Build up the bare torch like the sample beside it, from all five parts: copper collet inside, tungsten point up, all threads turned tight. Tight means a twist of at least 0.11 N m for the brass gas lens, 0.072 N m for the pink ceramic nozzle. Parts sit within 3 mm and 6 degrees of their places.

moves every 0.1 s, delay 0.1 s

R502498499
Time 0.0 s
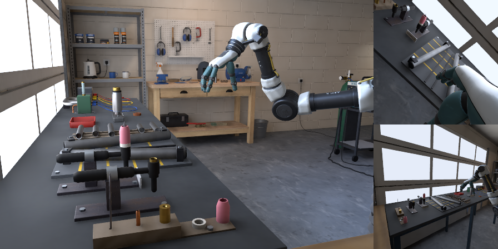C512 R533524523500600500410500456096t515488623i521606624m504606625r487607622l472604602e598541539

R502496500
R502492500e501495500
R502487500500500501500e502489500
R503482499e503484499
R503479499e503480497
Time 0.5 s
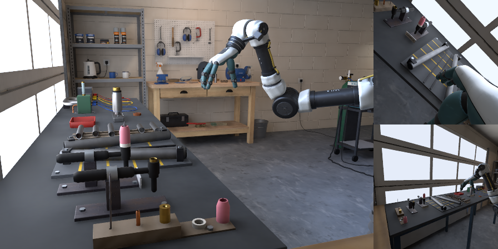C512 R533521523499600500410499456096t515488623i521606624m504606625r487607622l472604602e598539539

R502474500e502476495
R501471500e500473492
R501470499500500500500e500472491
R501471499e501473493
R502475499e503475496
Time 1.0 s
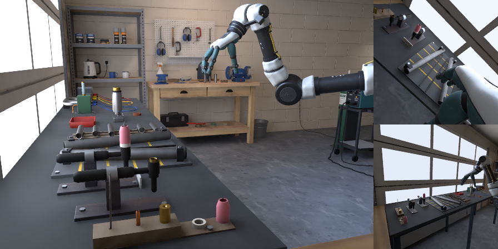C512 R533506523499600499410499456096t515488623i521606624m504606625r487607622l472604602e599523534

R501477499e503476497
R501475499e502475496
R501474499e502474496
R502474499e502474497
R502477499e503477499
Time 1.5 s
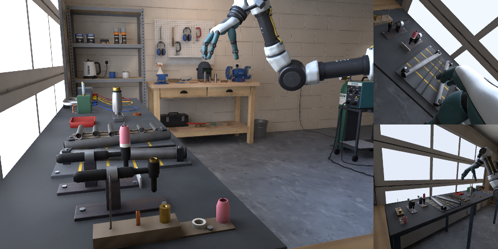C512 R533495523499600499410499456096t515488623i521606624m504606625r487607622l472604602e600512532

R501478499e502477498
R501478499e502477498
R501478499e503478499
R502478499e503477500
R502478499e503478500
